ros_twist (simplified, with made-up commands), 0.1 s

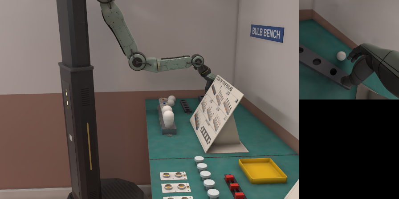R 628 -301 96, -1 0 -100, 87 -48 -1, 72, tips 19 11 149, 31 102 150, 8 101 150, -13 49 80. Base. Camera -605 -1590 593, 49 82 -28, 86 -52 -2

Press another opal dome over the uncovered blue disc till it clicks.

twist: {linear: {x: 0.200, y: -0.029, z: -0.024}, angular: {x: 0.00, y: 0.00, z: 0.00}}
gripper: {position: 0.072}
thumb: {thumb_x: 0.000, thumb_y: 0.000, thumb_z: 0.000}
index: {index_x: 0.000, index_y: 0.000, index_z: 0.000}
middle: {middle_x: 0.000, middle_y: 0.000, middle_z: 0.000}
ring: {ring_x: 0.000, ring_y: 0.000, ring_z: 0.000}
cmd_vel: {linear: {x: 0.000, y: 0.000}, angular: {z: 0.00}}
